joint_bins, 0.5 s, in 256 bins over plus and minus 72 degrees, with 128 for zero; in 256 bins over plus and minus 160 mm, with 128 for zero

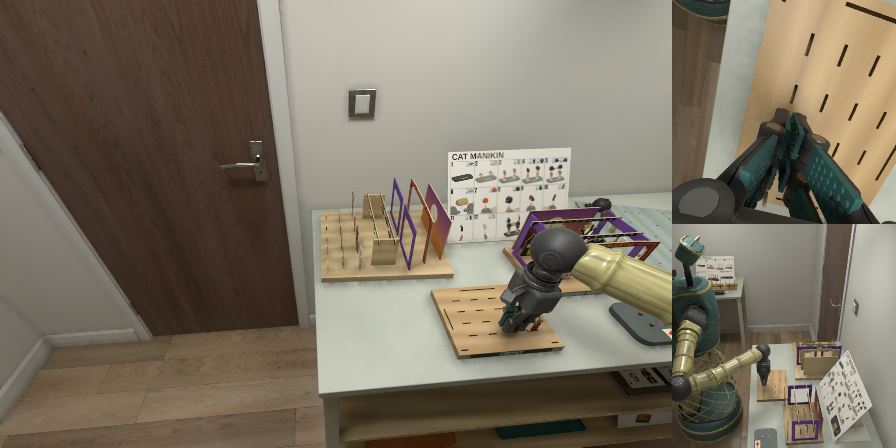R joints 140 98 34 130 -98 -90 -50, 471 -491 60, -1 0 -100, 100 -8 -1, 2. Torso joints 612. Base. Camera 135 -15 674, 78 -13 -61, -16 -99 0

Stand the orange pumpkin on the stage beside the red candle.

127 128 126 128 126 131 127 0 128 128 128 128
